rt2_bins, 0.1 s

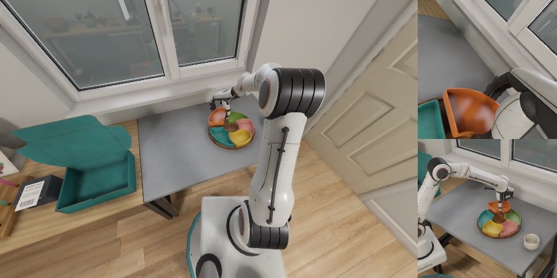R 704 74 95, 0 0 -100, 71 70 0, 90, tips 22 10 177, 34 121 178, 9 122 178, -15 61 79, -31 59 72. Base. Camera 16 156 727, 60 -1 -80, -1 -100 0

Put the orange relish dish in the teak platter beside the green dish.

0 127 127 126 130 129 127 115 128 128 128 128 128 128 128 128 128 128 128 128 128 128 128 128 128 128
